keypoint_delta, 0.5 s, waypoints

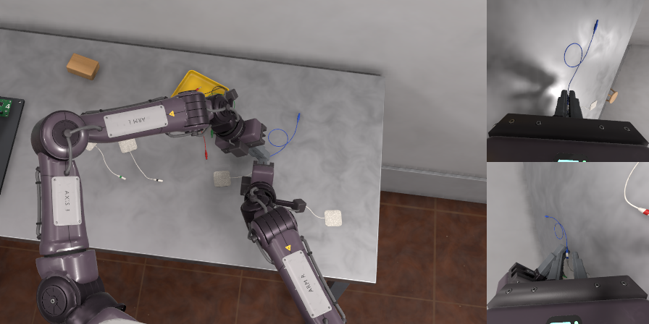R 114 1581 661, 8 63 78, -6 78 -62, 16. L 118 1595 698, 60 79 -16, 79 -61 -4, 3. Camera 1634, 4 92 39, 100 -4 0

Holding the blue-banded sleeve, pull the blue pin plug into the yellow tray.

R500501499499511491502486511 L500500500496503500503497500
